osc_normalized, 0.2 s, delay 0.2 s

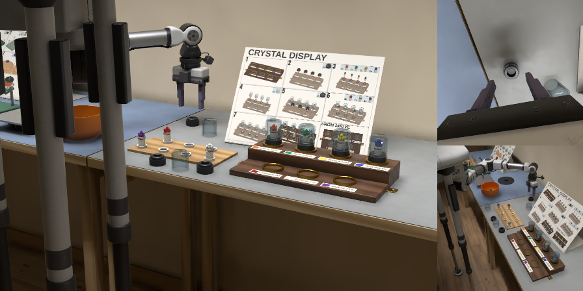R 793 -132 871, 0 -1 -100, -26 -97 0, 64. Base. Camera -1150 -721 1355, 93 24 -29, 25 -97 0

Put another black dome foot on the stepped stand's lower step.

[0.000, 0.000, 0.000, 0.000, 0.000, 0.000, -0.17, 0.000, 0.000, 0.000]
